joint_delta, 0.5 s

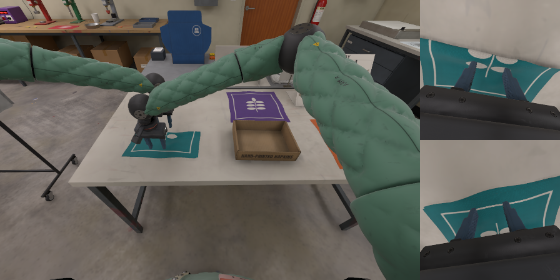R joints 100 3 -110 101 -88 70 -82, 624 232 63, 6 0 -100, 3 100 0, 48. L joints 108 42 -126 104 -79 66 53, 765 229 63, -5 0 -100, -3 -100 0, 50. Torso joints 646. Base. Head 0 45. Camera 145 4 587, 70 0 -71, 0 -100 0

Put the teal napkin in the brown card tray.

R475491479495468480528500 L458501511502457487507500 B500500500 E500499
